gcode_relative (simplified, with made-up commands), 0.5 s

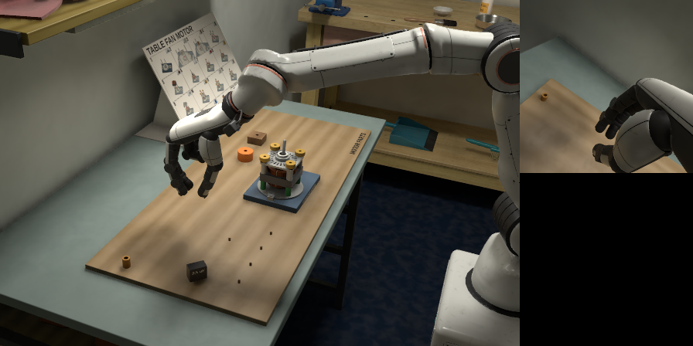R 705 200 135, 2 -1 -100, 100 0 2, 18, tips 21 47 177, 34 86 178, 9 86 178, -14 57 94, -30 55 85. Base. Camera 213 1103 766, 31 -81 -50, -92 -38 4

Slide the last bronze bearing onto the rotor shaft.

G91 G1 X46.2 Y103.1 Z-25.6 A-0.1 B-0.1 C0.4 S18.2
